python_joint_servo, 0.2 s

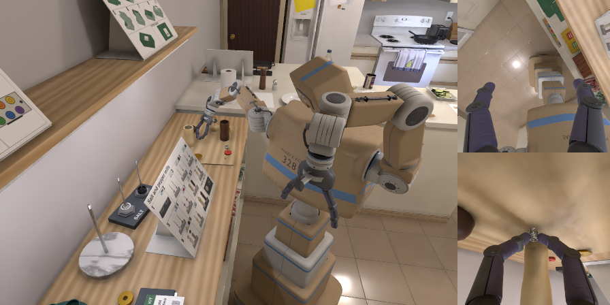R joints 76 126 -134 53 -4 60 -24, -32 -772 32, 54 -5 -84, 9 100 0, 9, tips 0 -13 146, 0 13 146. L joints 162 -3 -147 78 -50 80 -107, 377 157 374, 0 0 -100, 0 -100 0, 126, tips 0 75 146, 0 -74 147. Torso joints 495. Base. Camera 900 362 902, -60 -57 -56, -69 72 1
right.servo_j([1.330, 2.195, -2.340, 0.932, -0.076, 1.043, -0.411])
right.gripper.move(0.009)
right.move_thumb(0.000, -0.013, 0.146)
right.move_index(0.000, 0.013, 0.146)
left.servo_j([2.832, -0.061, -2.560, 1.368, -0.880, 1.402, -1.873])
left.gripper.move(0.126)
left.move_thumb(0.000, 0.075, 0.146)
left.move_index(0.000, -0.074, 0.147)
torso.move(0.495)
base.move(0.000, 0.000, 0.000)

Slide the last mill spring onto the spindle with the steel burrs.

right.servo_j([1.223, 2.223, -2.247, 0.975, -0.075, 1.068, -0.388])
right.gripper.move(0.000)
right.move_thumb(0.000, -0.006, 0.143)
right.move_index(0.000, 0.003, 0.143)
base.move(0.000, 0.000, -0.001)
